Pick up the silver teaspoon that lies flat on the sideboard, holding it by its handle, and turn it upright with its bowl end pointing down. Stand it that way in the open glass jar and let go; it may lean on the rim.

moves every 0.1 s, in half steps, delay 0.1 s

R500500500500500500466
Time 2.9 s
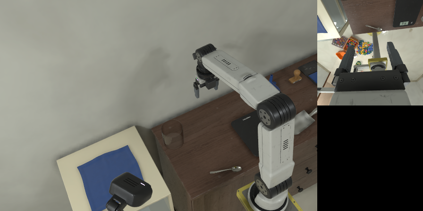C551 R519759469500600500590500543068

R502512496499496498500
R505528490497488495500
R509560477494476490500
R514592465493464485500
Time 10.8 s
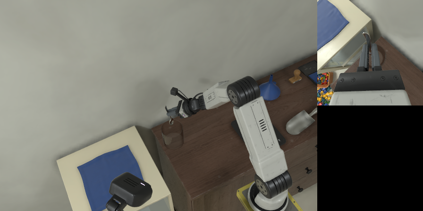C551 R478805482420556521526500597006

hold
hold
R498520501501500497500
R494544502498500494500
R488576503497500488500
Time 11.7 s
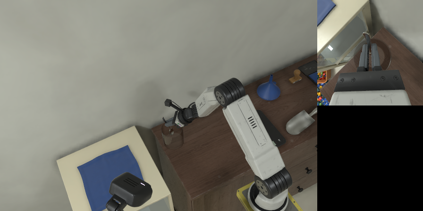C551 R475832483430569519526500597006

R498544501498500494500
R500520500
R500510500
R500504500
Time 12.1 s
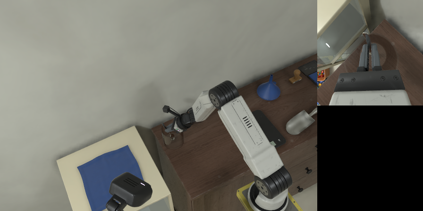C551 R474838483432571518526500597006

R500502500
hold
hold
R500500500500500500518
hold
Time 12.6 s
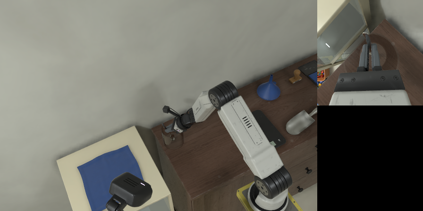C551 R474838483432571518526500597015

hold
hold
R502498499
R508488497
R517474496
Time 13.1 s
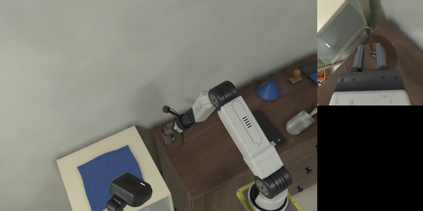C551 R475838483432571518526500597024

R532448494
R541424490
R543408489
R540406489
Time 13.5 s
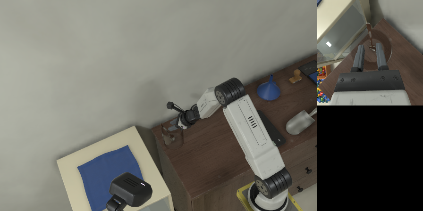C551 R481825481432571519526500597024

R530426491
R518452495
R508478497
hold
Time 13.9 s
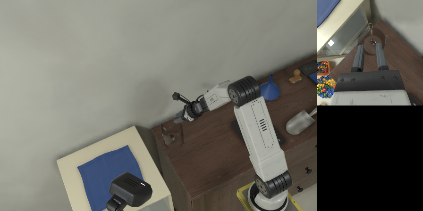C551 R487811480432571519526500597024

R500500500
hold
hold
hold
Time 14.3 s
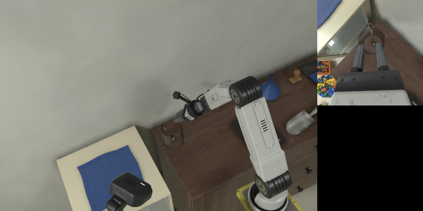C551 R487811480432571518526500597024

hold
hold
hold
hold
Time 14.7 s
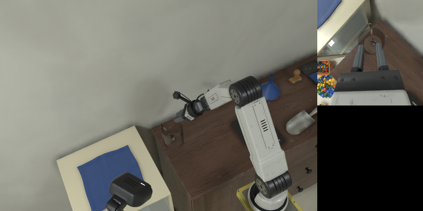C551 R487811480432571518526500597024

done
